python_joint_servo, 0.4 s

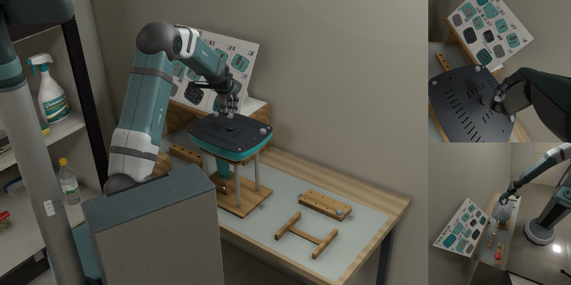R joints 49 33 98 12 0, 478 -462 354, 0 0 -100, 65 -76 0, 14, tips 15 32 125, 21 61 125, 4 61 126. Torso joints 716. Base. Camera -843 193 1194, 77 -34 -54, -45 -89 -7
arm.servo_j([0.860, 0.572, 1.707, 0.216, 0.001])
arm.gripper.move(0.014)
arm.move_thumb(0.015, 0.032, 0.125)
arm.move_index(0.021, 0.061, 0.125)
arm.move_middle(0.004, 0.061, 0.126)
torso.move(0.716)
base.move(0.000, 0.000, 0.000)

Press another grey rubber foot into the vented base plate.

arm.servo_j([0.708, 0.639, 1.667, 0.191, 0.003])
arm.gripper.move(0.000)
arm.move_thumb(0.015, 0.042, 0.122)
arm.move_index(0.021, 0.055, 0.123)
arm.move_middle(0.004, 0.056, 0.124)
